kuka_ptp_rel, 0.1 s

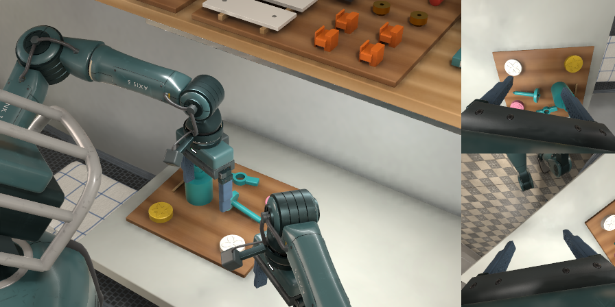R joints 106 49 -88 115 -71 95 -104, 386 -169 104, -3 7 -100, 14 99 7, 97. L joints 122 30 -110 97 -63 84 -116, 450 115 110, 0 0 -100, -6 100 0, 97. Torso joints 293. Base. Camera -102 -718 1007, 46 63 -63, 80 -60 -1

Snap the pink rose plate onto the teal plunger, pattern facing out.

R: PTP_REL {A1 -1.40, A2 -1.36, A3 0.43, A4 -3.55, A5 1.71, A6 -2.46, A7 4.66}
R: GRIP(56.7)
L: PTP_REL {A1 -1.80, A2 -2.82, A3 -0.06, A4 -6.28, A5 -0.06, A6 0.72, A7 -0.61}
L: GRIP(60.6)
